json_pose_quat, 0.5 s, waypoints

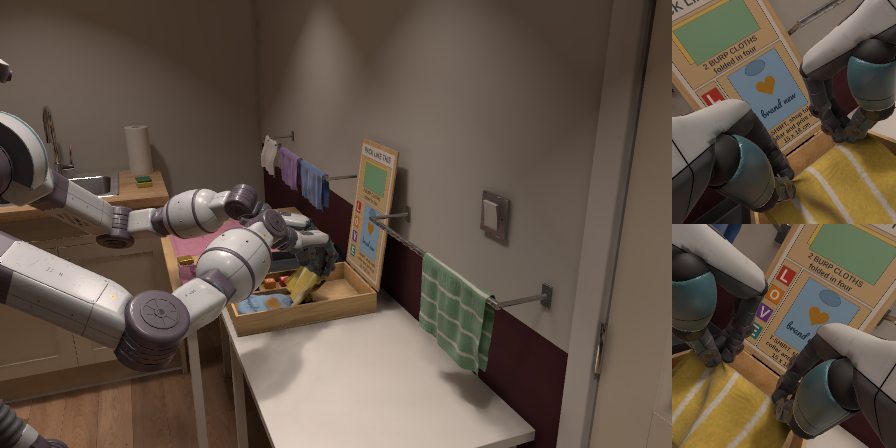R 836 245 927, 27 22 -94, 84 43 34, 0, tips 22 54 150, 30 66 154, 6 66 153. L 810 351 931, 35 -7 -93, -93 2 -36, 0, tips 21 -48 154, 27 -67 156, 6 -65 153. Base. Camera 693 -1215 1543, 12 94 -31, 99 -13 -1
{"right": {"position": [0.836, 0.245, 0.927], "rotation": [0.060, 0.510, 0.842, 0.165], "gripper": 0.000, "thumb": [0.022, 0.054, 0.150], "index": [0.030, 0.066, 0.154], "middle": [0.006, 0.066, 0.153]}, "left": {"position": [0.810, 0.351, 0.931], "rotation": [0.104, -0.682, 0.708, -0.151], "gripper": 0.000, "thumb": [0.021, -0.048, 0.154], "index": [0.027, -0.067, 0.156], "middle": [0.006, -0.065, 0.153]}, "base": [0.000, 0.000, 0.000]}

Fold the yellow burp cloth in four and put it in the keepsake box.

{"right": {"position": [0.877, 0.254, 0.895], "rotation": [0.084, 0.504, 0.838, 0.194], "thumb": [0.024, 0.071, 0.143], "index": [0.029, 0.050, 0.147], "middle": [0.007, 0.060, 0.150]}, "left": {"position": [0.849, 0.360, 0.899], "rotation": [0.132, -0.676, 0.705, -0.169], "thumb": [0.025, -0.078, 0.141], "index": [0.029, -0.045, 0.146], "middle": [0.006, -0.060, 0.151]}}
